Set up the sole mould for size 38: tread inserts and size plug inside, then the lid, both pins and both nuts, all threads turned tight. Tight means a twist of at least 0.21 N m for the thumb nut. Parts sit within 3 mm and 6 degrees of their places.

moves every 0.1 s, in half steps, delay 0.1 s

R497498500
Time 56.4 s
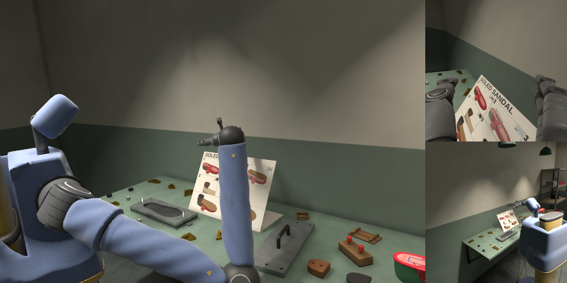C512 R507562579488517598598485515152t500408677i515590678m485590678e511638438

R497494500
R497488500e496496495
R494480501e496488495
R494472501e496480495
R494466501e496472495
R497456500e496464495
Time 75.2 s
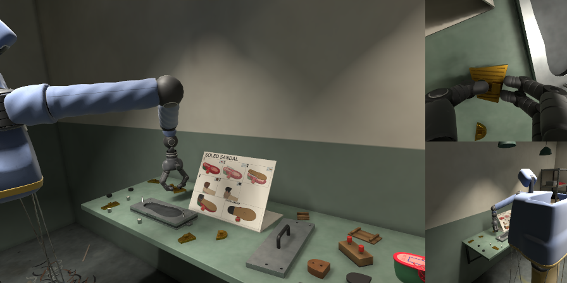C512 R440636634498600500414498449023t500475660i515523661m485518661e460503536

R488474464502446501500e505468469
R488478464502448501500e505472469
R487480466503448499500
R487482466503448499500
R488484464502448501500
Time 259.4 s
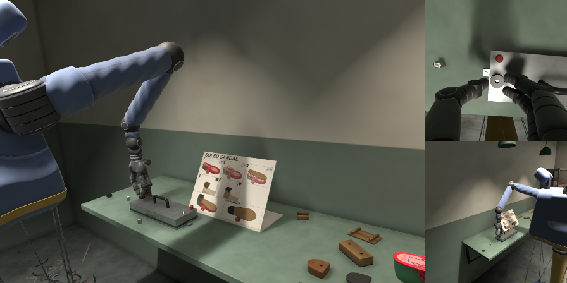C512 R399633618500600500587500451028t500474676i515525678m485525678e457468569

R497498498499394502500e469468512
R498500499499394502500
R498502499500396500500
R498506499502408501500e495502504
R498510499500424500500e533540492
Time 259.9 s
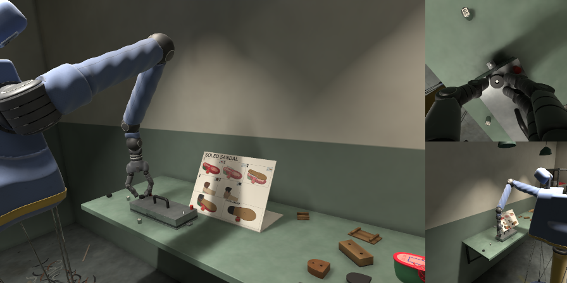C512 R399634617500600500591500542028t500474676i515525678m485525678e450462572

R498508499500452500500e540546490
hold
hold
R496498499
R496498499t500501500i500498500m500498500
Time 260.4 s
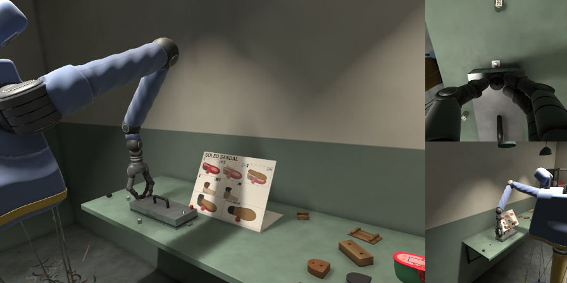C512 R399635617500600500575500566028t500474676i515525678m485525678e454467571

Rt500504500i500495500m500496500
R498500499500502500500m500496500
R498500499500504500500t500504500i500495500m500501500
R497498500500506500500t500502499i500498499m500498499
R497498500500522500500t500513495i500490496m500490496
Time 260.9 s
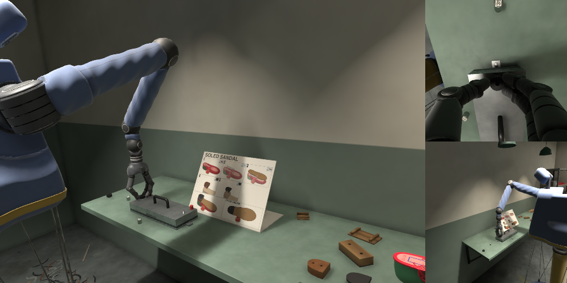C512 R399636617500600500577500564023t500477676i515521678m485523678e455467571

R497498500500544500500t500522490i500483493m500482494e543548482
R497498500500572500500t500518493i500486495m500486496
R498498499500592500500t500519492i500484494m500486495
R497498500498604499500t500521491i500483494m500486495
R497498500498606499500t500523490i500482493m500484494
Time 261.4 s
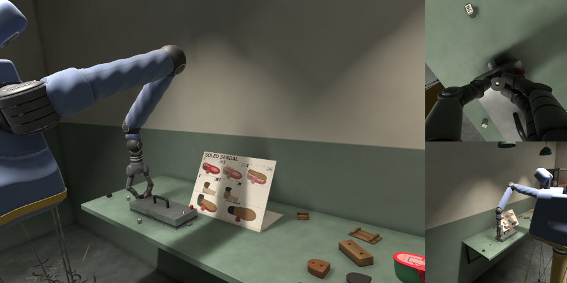C512 R399636617499600500599501513018t500479675i515519677m485520677e464479567

R497498500501606498500t500525489i500481493m500483494
R500498500501606498500t500524489
R500498500500606500500
R500498500500606500500m500484494e522542487
R500498497498604499500
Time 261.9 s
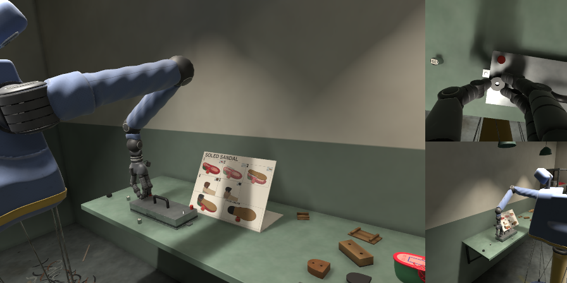C512 R399636618499600500568501427018t500479675i515519677m485519677e471490563

R500498497498602499500t500523490i500482493
R500498497501602498500e517536488
R500498497501602498500
R500498497498602499500t500522490i500483493m500485494
R500498497498602499500m500486495e512534491
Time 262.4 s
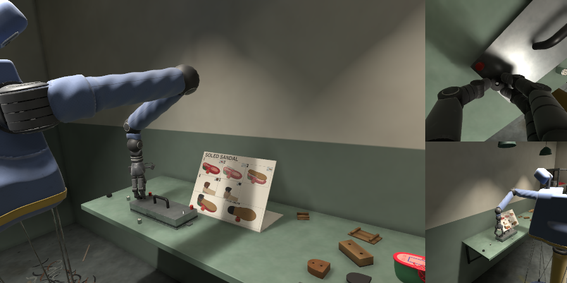C512 R400636618500600500483500401018t500479676i515519677m485519677e475499560

R498498496500598500500
R498498496501594498500e508520493
R498498496498592499500e501514498
R498498496498596499500
R496498495500600500500
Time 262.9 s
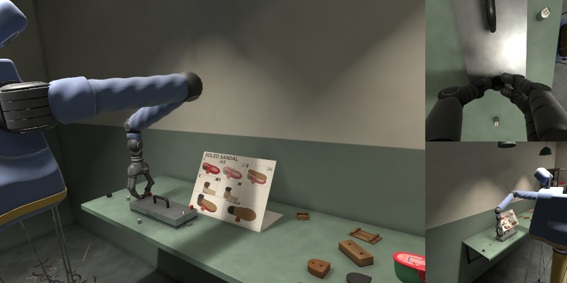C512 R400636618500600500414500449018t500479675i515519677m485520677e477505558

R496498495501600498500e509530492
R496498495500600497500
R496498495498602499500e504530495
R495498496500602500500
R496498495500602500500e508530489
